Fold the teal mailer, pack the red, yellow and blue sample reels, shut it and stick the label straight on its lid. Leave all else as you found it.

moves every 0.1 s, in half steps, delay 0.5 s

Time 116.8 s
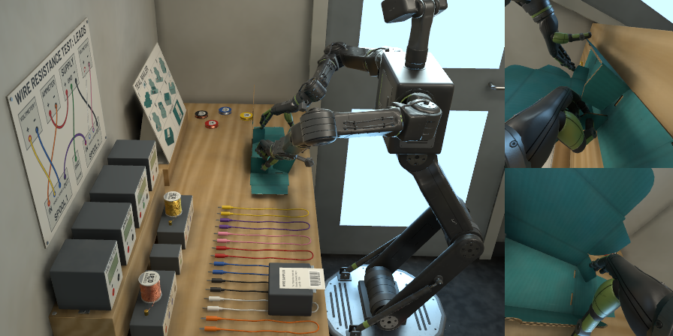C532 R523742720483598505406483529096t510468612i521606624m504607626r487607621l471604602e586690780 L509751670448583521494520402000t518464606i519450606m506455563r490457556l478458551e545667579

hold
R499498496t501497499
Rt502496498
Rt503494497
hold
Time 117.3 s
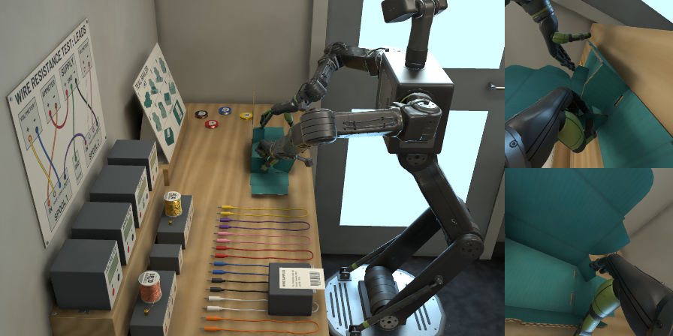C532 R523742720483598505406482529096t507470613i521606624m504607626r487607621l471604602e586690781 L509751670448583520494520402000t518464606i519450606m506455563r490457556l478458551e545667579

R503502499t500495497
R503510499t498497497
R503514499
R501514498t501497498
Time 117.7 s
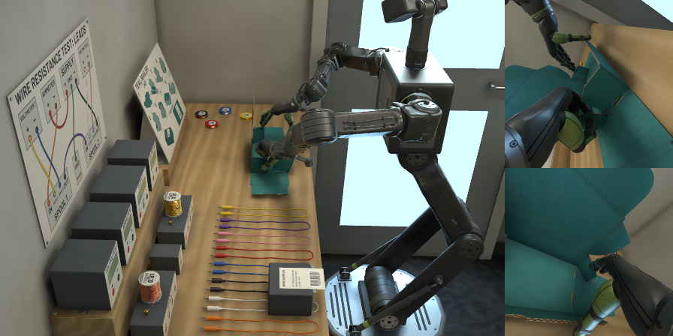C532 R523742719483598505406483529096t507475617i521606624m504607626r487607621l471604602e585690780 L509751670448583521494520402000t518464606i519450606m506455563r490457556l478458551e545667579

R501514496501500503500t497499499
R502516494502500505500
R503518492505500510500t501500500
R503516491504500512500t505501502r501500501
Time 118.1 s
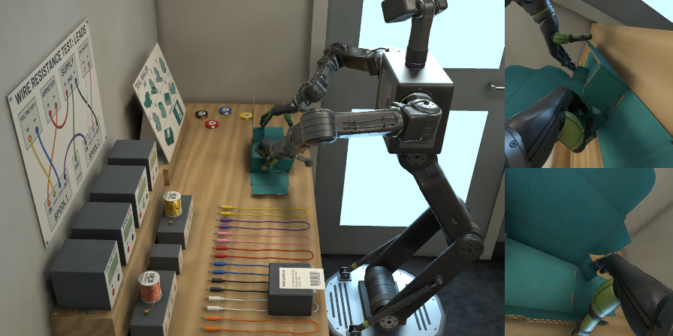C532 R523743719483598505406482529096t509471614i521606624m504607626r487607621l471604602e585690780 L509751670448583521494520402000t518464606i519450606m506455563r490457556l478458551e545667579

R503516491503500510500t505503503r503497502
R503514492t503504503r505497502
R502512494t504502502r505494502
R501514496t504500500r505492502 Lt504486495i504515486
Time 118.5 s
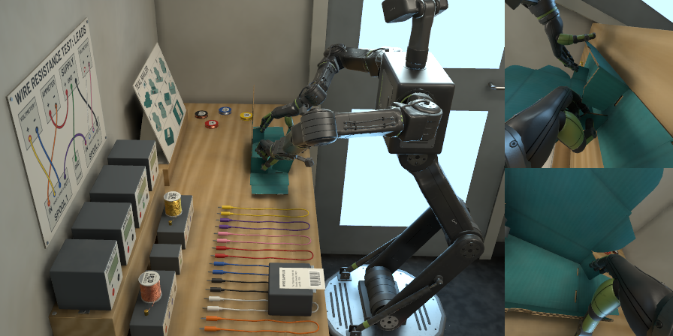C532 R523746719482598505406481529096t505469612i521606624m504607626r487607621l471604602e585692780 L509751670448583521494520402000t518464606i519450606m506455563r490457556l478458551e545668579

R501514496r505491502
R502514494
R502514494498496495500t490498498
R502512494t492499498
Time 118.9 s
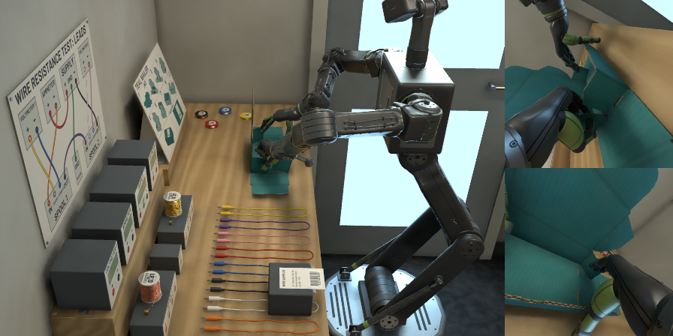C532 R524748718474596509408473529096t509472615i521606624m504607626r486611620l471604602e584695778 L509751670448583520494520402000t518464606i519450606m506455563r490457556l478458551e545668580

Rt492497497
R504504495498498495500t495495496
R510490497499500497500t498497498r503495502
R513478500499496496500t497499498
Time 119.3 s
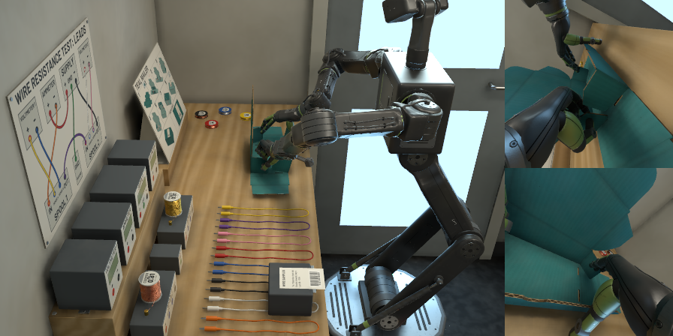C532 R523748718473596509409471529096t514472615i521606624m504607626r487612620l471604602e584696778 L509751670448583520494520402000t518464606i519449606m506455563r490457556l478458551e545668580

R514468503497492490500t500499499
R514472503496490488500t501500500 L503504497
hold
Rt500501501
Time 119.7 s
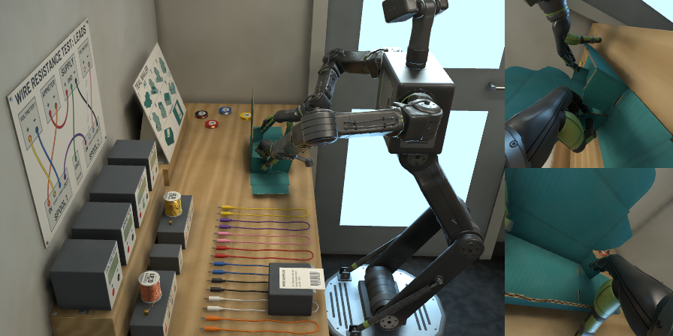C532 R524748718472595510409470529096t504471613i521606624m504607626r489611620l471604602e584696778 L509751670448583520494520402000t518464606i519449606m506455563r490457556l478458551e545668579

hold
R503494499501498498500t501500500
R506482502498494493500t501499500 L503506499
R505476504495490490500
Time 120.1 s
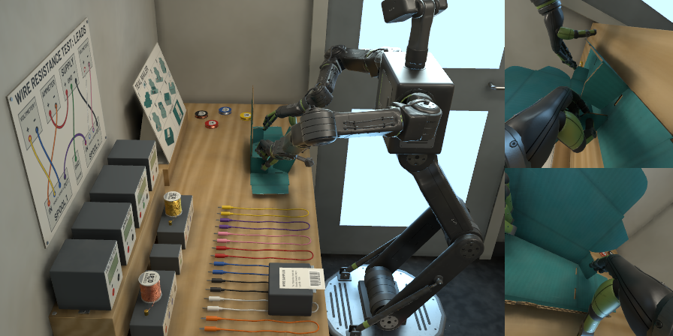C532 R526744719477597507406476525096t502470612i521606624m504607626r491607622l471604602e587692781 L509751670448583520494520402000t518464607i519449606m506455563r490457556l478458551e545667579

R504484501496494492500
R502492501499498497500
hold
hold
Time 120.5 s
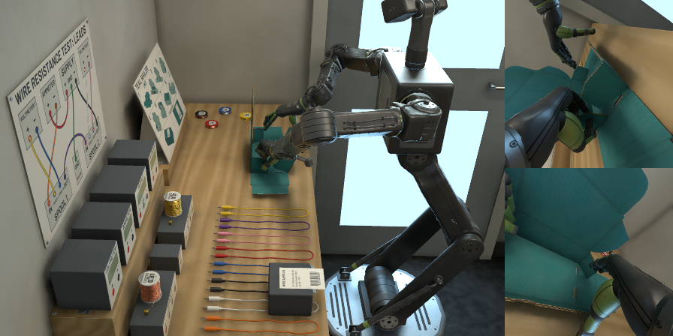C532 R527743719478597507406477524096t503471613i521606624m504607626r491607622l471604602e588692781 L509751670448583520494520402000t518464607i520449606m506455563r490457556l478458551e545667579

Ri501504499m500509498r496509497l499503498
Rl498502499
Rm500509498r496509497l498502498
Ri501504499m500509497r498508496l499502498
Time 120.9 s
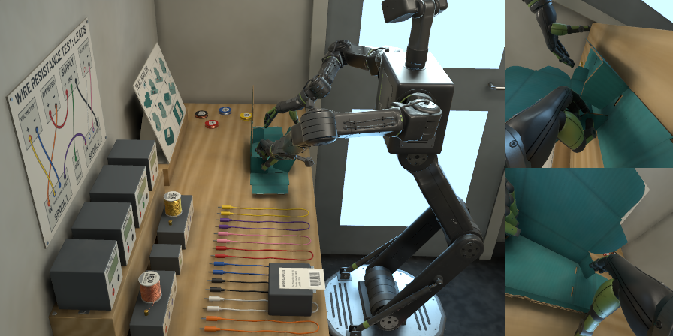C532 R527740719483598504404483520096t504474615i521606624m504607626r490607622l471604602e590688783 L509751670448583520494520402000t518464607i520449606m506455563r490457556l478458551e545667579

Rm500508497r499508496l499503498
Ri501504499m500507498r500507496l499503498 Lt503487495i504516485
Ri501506497m500504499r500504498
Ri500505497m500504499l499503498
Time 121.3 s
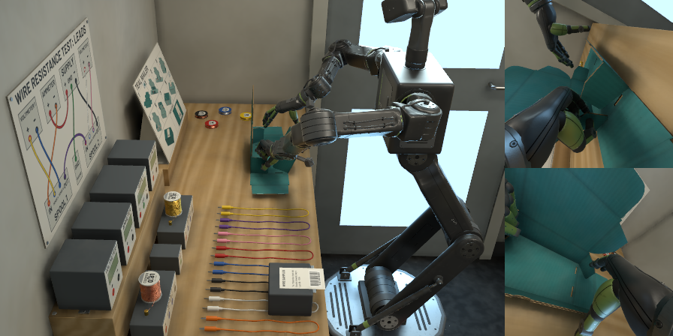C532 R527740719483598504404483520096t504474615i522607624m504615624r487615619l470606602e590688783 L509751670448583520494520402000t518464607i520449606m506455563r490457556l478458551e545667579

Rm500503499l499503498
Ri500504498
Rl500503498
hold
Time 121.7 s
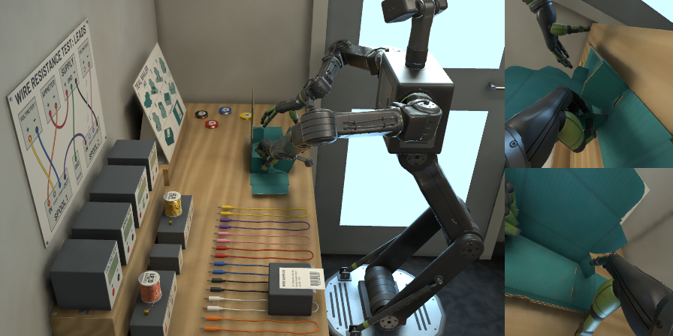C532 R527740719483598504404483520096t504474615i523612622m504625621r486624615l470606601e590688783 L509751670448583520494520402000t518464607i520449606m506455563r490457556l478458551e545667579

R501500498i500504498l499502498
R492504499l499502498
R484508503i500504498
R486508503501500498500i501503498l499503498
R492506499499500496500i501503498
R494504498i500503498
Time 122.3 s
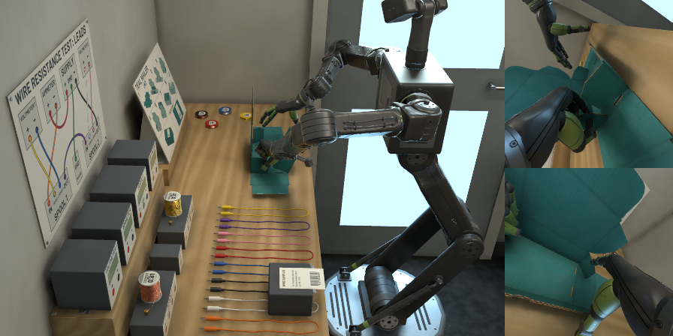C532 R527740719483598504404483520096t504474615i522614621m504628620r486625614l469610598e590688783 L509751670448583520494520402000t518464606i520449606m506455563r490457556l478458551e545667579

Ri500504498l500502498
Rl500502498
hold
R503500499i500503498
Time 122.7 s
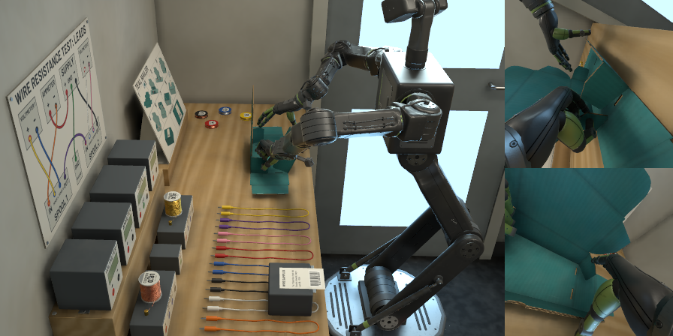C532 R525742720484599504403483520096t504473615i523618619m504628620r486625614l469610599e590689783 L509751670448583520494520402000t518464606i520449606m506455563r490457556l478458551e545667579

R503508499i500503498l499502498
R503518499i500503498
R501520498
R503516497
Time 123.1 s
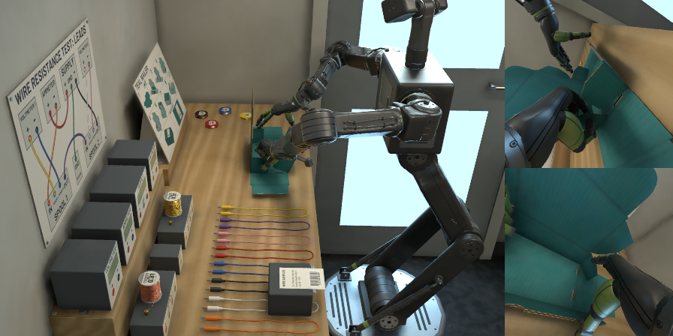C532 R524743720485599503403485520096t504473615i523619618m504628620r486625614l469611598e589689782 L509751670448583520494520402000t518464606i520449606m506455563r490457556l478458551e545667579

R501510496t501496498i500503498
R501508498t502496497m501498501
Rt504495498i501503498m501498502
Rt504496498i501503498m502497502
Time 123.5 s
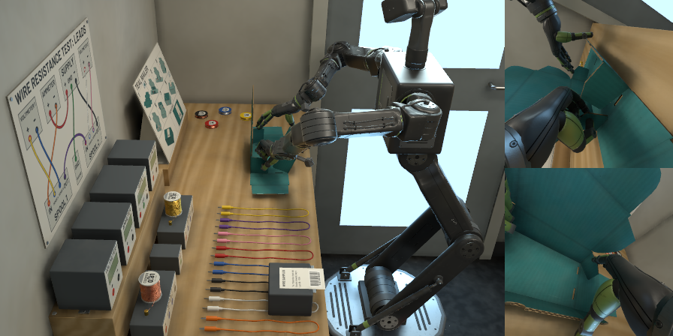C532 R524745720485599503403484520096t504473615i523621617m504629619r486625614l469610598e589690782 L509751670448583520494520402000t518464606i520449606m506455563r490457556l478458551e545667579

Rt504499500
Rt502498499m501499500
R501500498t501501501i499503498
R501494498t498502501m499501498
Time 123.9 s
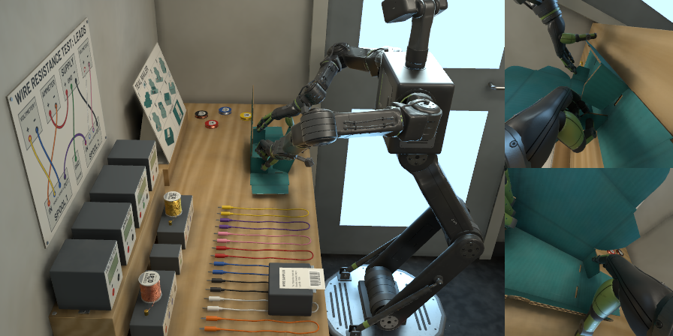C532 R524747720485599503403485520096t504471614i523622617m504629620r486625614l469610598e589691782 L509751670448583520494520402000t518464606i520449606m506455563r490457556l478458551e545667579

R501478498t497502501i498503498m498502498
R498466495500504500500i498503498m498503498
R496472488499516497500t499499499i501503498m500500501
R493486483499524496500
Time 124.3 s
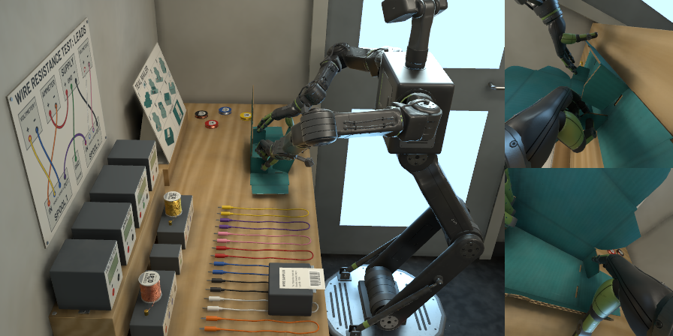C532 R524748720485599503403485520096t508469613i524622616m505627621r486625614l469610598e589691782 L509751670448583520494520402000t518464606i520449606m506455563r490457556l478458551e545667579

R494492487499518496500i501500500
R498496495
hold
L503504499
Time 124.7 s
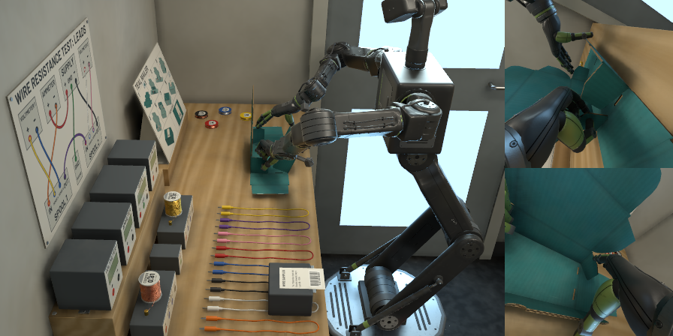C532 R524743720485599503404485523096t506473615i522625615m503630618r486625614l469610598e589690782 L509751670448583520494520402000t518464606i520449606m506455563r490457556l478458551e545667579

hold
R501498498500502500500
R498494493499508497500
R495490490499512497500 Li504516484
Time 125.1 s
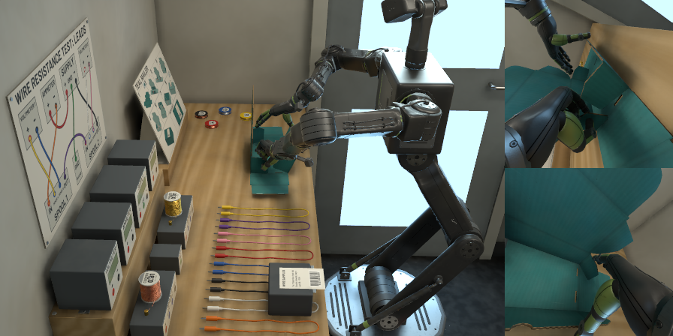C532 R523742718488599504406488533096t506470613i523624615m504628620r486625614l468610598e583692778 L509751670448583521494520402000t518464606i520449606m506455563r490457556l478458551e545667579

R496490492501508498500 L503506497
hold
hold
hold
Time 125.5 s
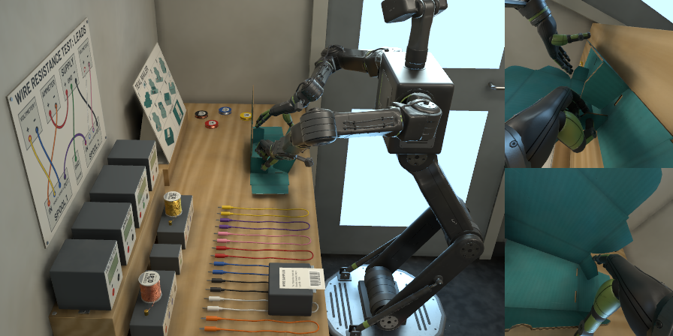C532 R523742718489599504407488534096t506470613i523624615m504628620r486625614l468611598e583692778 L509751670448583520494520402000t518464607i520450606m506455563r490457556l478458551e545667579

Rm500495502r500496502
hold
hold
hold
hold
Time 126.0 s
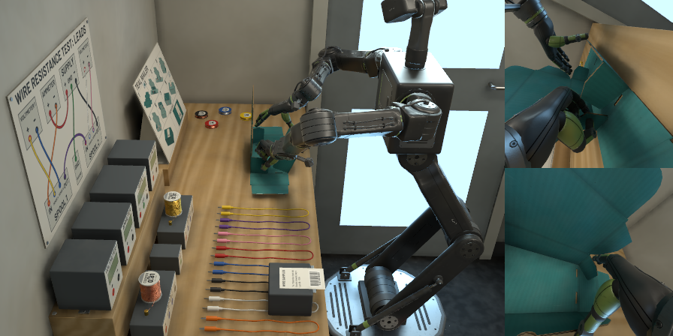C532 R522741717491599504408490539096t506470613i523624615m504628620r486625614l468611598e580692776 L509751670448583521494520402000t518464606i520449606m506455563r490457556l478458551e545667579

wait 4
R504498506505496498500
R506498513510488497500
R507498515512486496500
R508498513512486496500
R506498508
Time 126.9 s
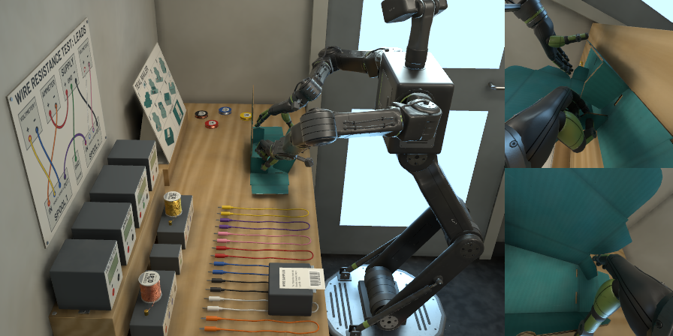C532 R522741717491599504408490539096t506470613i523624615m504623622r486621616l468611598e580692776 L509751670448583521494520402000t518464606i520449606m506455563r490457556l478458551e545667579

Rl499502498
R501498498502500501500
hold
hold
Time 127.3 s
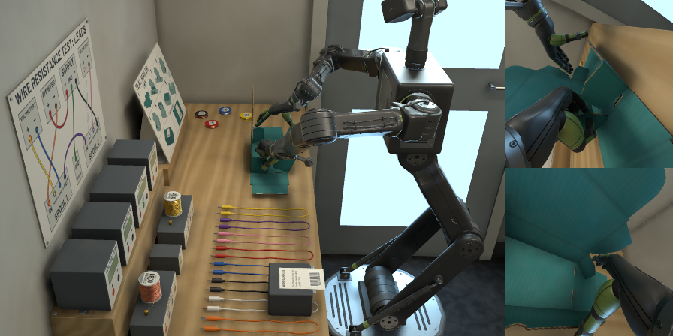C532 R523741719492599510406490532096t506470613i523624615m504623622r486621616l468611598e581691777 L509751670448583520494520402000t518464606i520449606m506455563r490457556l478458551e545667579

R503500499
R503512499
R501522498
R501522496
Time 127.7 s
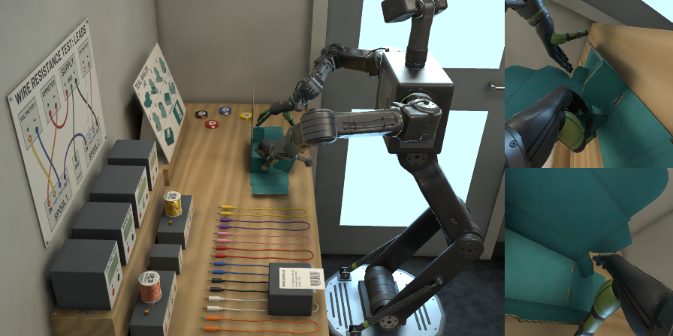C532 R524741721493599513405489528096t506470613i523624615m504623622r486621616l468611598e582690778 L509751670448583520494520402000t518464606i520449606m506455563r490457556l478458551e545667579

R503516497i501502498
R503514497i501503498m502498500
R503514499t498500500i501502499m504496501
R501514498t498501500m505494502
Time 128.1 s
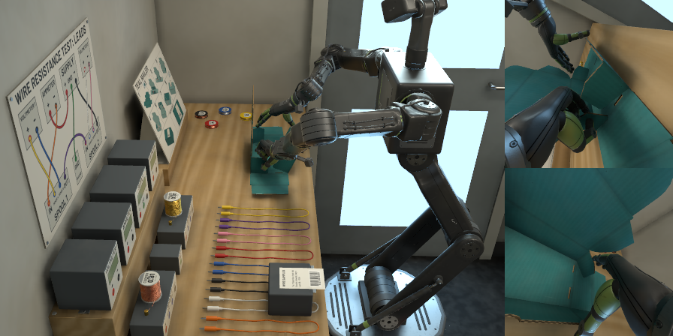C532 R524743721493599513405489528096t506470613i523624615m504623622r486621616l468611598e582691778 L509751670448583521494520402000t518464606i520449606m506455563r490457556l478458551e545667579

R501514498t497501500m506492503
hold
R502512501t501501501m502495503 L503506499t503488496
Rt500502501m499497502
